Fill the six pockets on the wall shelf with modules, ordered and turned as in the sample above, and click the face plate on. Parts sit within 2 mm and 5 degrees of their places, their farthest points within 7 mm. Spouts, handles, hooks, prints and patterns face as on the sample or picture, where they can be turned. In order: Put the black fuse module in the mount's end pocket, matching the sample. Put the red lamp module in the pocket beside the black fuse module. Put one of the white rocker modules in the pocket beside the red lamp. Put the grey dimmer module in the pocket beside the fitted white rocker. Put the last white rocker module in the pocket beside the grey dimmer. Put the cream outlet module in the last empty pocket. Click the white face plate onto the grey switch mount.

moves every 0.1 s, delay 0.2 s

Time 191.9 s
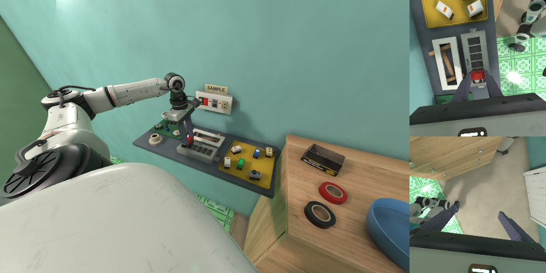C538 R630574158500600500560500420128e573521111 L486605375512599501458506410039e415543333 E553538

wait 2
L500501500
L500503500
L499505500
L499505500
L499504500
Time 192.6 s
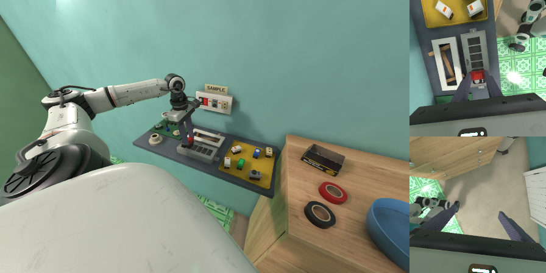C538 R630574158500600500560500420128e573521111 L486606375512599501458506410039e415543333 E553538

L498503499e498504497
L498502499499500501500
L499502500499500505500
L501504500500500507500
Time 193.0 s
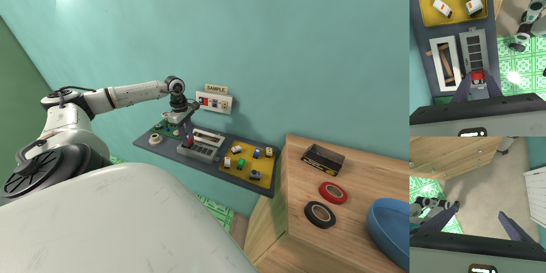C538 R630574158500600500560500420128e573521111 L485608375513599501458506410039e414543332 E553538

L502505500500500507500
L501505500499500507500
L501506500499500505500
L500508500
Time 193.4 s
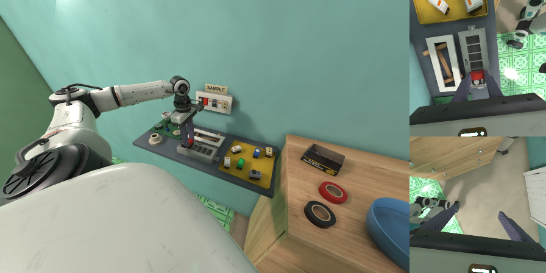C538 R630574158500600500560500420128e573521111 L486608375505600501457503410039e418542335 E553538

L500508500
L499508500
L499509500
L499510500
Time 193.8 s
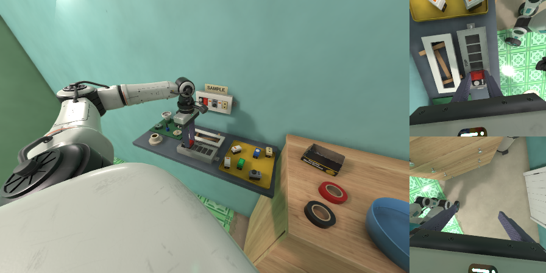C538 R630574158500600500560500420128e573521111 L486610375501600500457500410039e421541338 E553538

L500510500
L500510500
L499510500
L499511500
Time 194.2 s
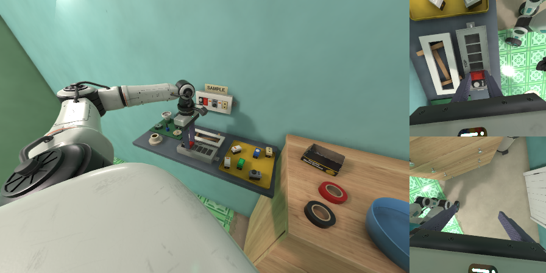C538 R630574158500600500560500420128e573521111 L486613375501600500457500410039e421541338 E553538

L499514500
L499516500
L500502501
hold
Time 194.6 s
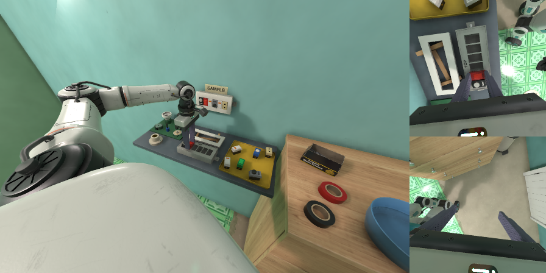C538 R630574158500600500560500420128e573521112 L486613375500600500457500410039e421541338 E553538

hold
hold
hold
hold
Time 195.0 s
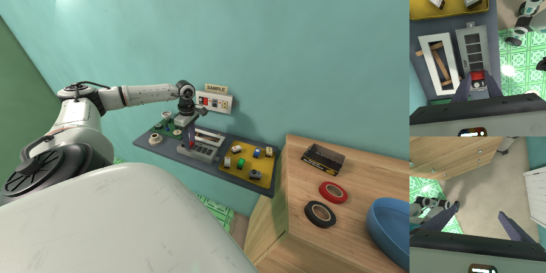C538 R630574158500600500560500420128e573521111 L486613375500600500457500410039e421541338 E553538

L499500500
L499499500500500500510
hold
hold
hold
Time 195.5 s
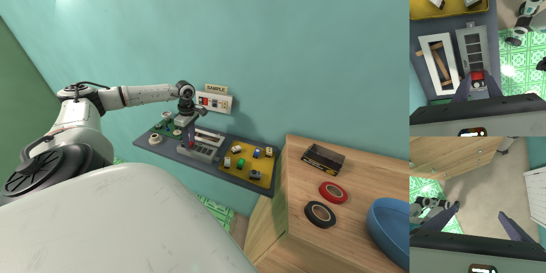C538 R630574158500600500560500420128e573521111 L486613375500600500457500410039e420541337 E553538

L501497500
L501488500
L504479500500502500500
L518477498500509500500
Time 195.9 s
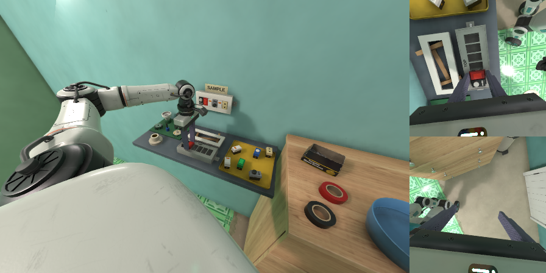C538 R630574158500600500560500420128e573521111 L486612375500600500457500410049e421541337 E553538

L535480497500516500503
L550488496500523500500
L559496496500528500500
L563500495500531501500e555486519
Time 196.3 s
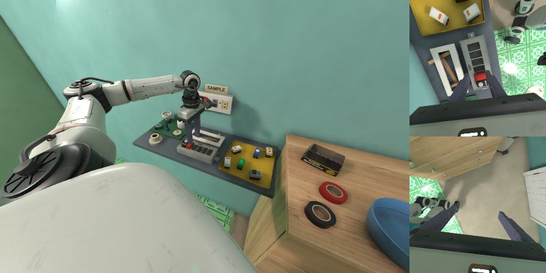C538 R630574158500600500560500420128e573521111 L494603374501600500446501416049e426539341 E553538

L563501495500530500500e558487515
L562501495500524499500
L557503495500518499500
L546508496500510499500
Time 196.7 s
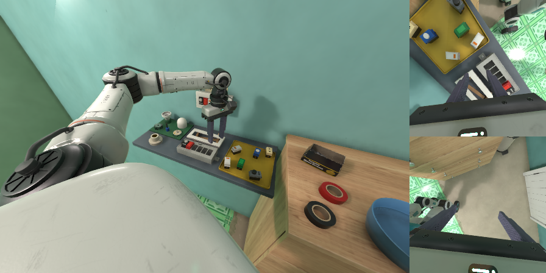C538 R630574158500600500560500420128e573521111 L520602372499600500415499447052e449533349 E553538

L533512497
L518512499
L506509500
L501506501
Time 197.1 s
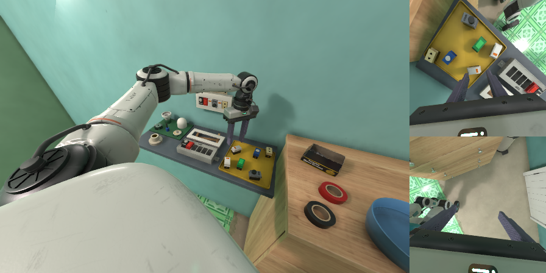C538 R630574158500600500560500420128e573521111 L541605370500600499407499463052e469533350 E553538

L500503501
hold
hold
hold
